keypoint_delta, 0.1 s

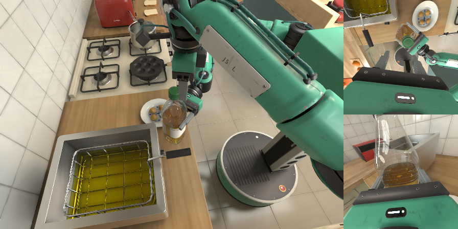R -12 515 337, -60 13 -79, -80 0 61, 79. L 28 336 329, 1 100 -1, 17 1 99, 64. Camera 689, -2 82 57, 100 2 0

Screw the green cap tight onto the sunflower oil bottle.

R476478515492500506508500494 L519471478500499502500500502
